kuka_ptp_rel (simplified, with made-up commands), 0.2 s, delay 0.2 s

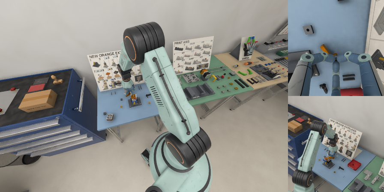R joints 6 37 99 1 37 55, 504 -58 21, 1 0 -100, 47 -88 0, 7, tips 0 -11 133, 10 6 133, -10 6 133. Torso joints 287. Base. Camera 28 164 678, 45 -36 -82, -63 -77 0

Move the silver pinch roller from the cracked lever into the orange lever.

PTP_REL {A1 0.00, A2 0.17, A3 0.03, A4 0.01, A5 -0.20, A6 0.00}
GRIP(3.6)
